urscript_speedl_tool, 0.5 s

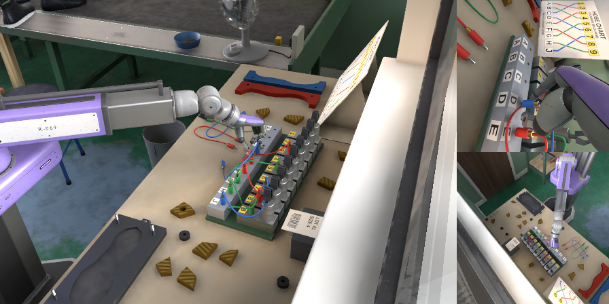R 45 890 1169, 28 91 -32, 76 0 65, 9, tips 15 28 122, 15 68 123, 6 37 88, -9 32 80, -18 32 70. Base. Camera 962, -3 61 79, 100 4 0

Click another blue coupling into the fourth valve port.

speedl(in_tool([-0.015, 0.003, -0.023, 0.00, 0.00, 0.00]), a=5)
rq_move(232)
set_thumb([0.000, 0.000, 0.000])
set_index([0.000, -0.003, 0.000])
set_middle([0.001, -0.002, -0.006])
set_ring([0.000, 0.000, -0.003])
set_little([0.000, 0.000, 0.000])
set_base([0.000, 0.000, 0.000])
